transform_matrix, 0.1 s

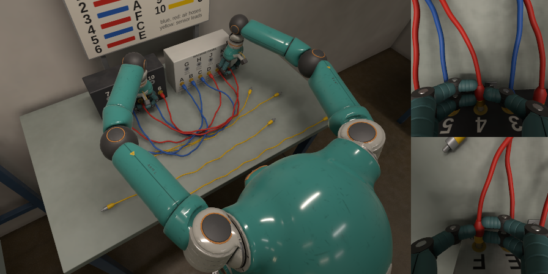R 667 -255 40, 6 1 -100, -5 100 1, 6, tips 0 -13 129, 12 10 131, -12 10 130. L 672 153 40, 10 -1 -100, 12 99 1, 6, tips 0 13 129, 12 -10 130, -12 -10 131. Base. Camera -23 330 850, 46 -32 -83, -53 -85 3
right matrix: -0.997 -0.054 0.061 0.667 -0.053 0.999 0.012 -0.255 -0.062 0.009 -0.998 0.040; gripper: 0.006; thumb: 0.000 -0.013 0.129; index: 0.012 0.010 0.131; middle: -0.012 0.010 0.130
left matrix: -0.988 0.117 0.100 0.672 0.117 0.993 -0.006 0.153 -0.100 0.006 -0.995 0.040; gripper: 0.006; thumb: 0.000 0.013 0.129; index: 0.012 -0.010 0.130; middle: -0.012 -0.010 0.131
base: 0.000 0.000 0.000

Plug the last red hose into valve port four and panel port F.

right matrix: -0.997 -0.051 0.061 0.674 -0.051 0.999 0.009 -0.255 -0.062 0.006 -0.998 0.038; gripper: 0.000; thumb: 0.000 0.006 0.116; index: 0.012 -0.006 0.121; middle: -0.012 -0.006 0.120
left matrix: -0.989 0.109 0.099 0.679 0.109 0.994 -0.005 0.152 -0.099 0.006 -0.995 0.039; gripper: 0.000; thumb: 0.000 -0.006 0.115; index: 0.012 0.005 0.121; middle: -0.012 0.006 0.121
